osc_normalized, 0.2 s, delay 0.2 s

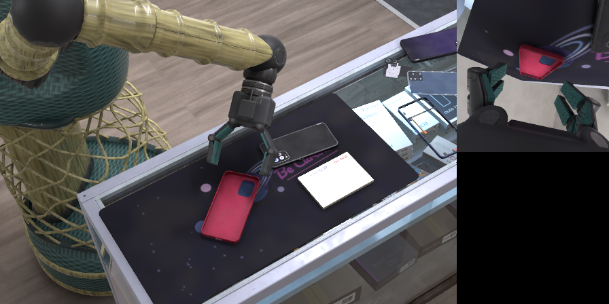R 608 -409 1014, -7 -82 -57, 100 -8 0, 98. Camera 865 -1273 2146, -19 61 -77, 97 24 -6

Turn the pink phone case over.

[0.003, 0.001, -0.056, 0.000, 0.000, 0.000, -0.71]
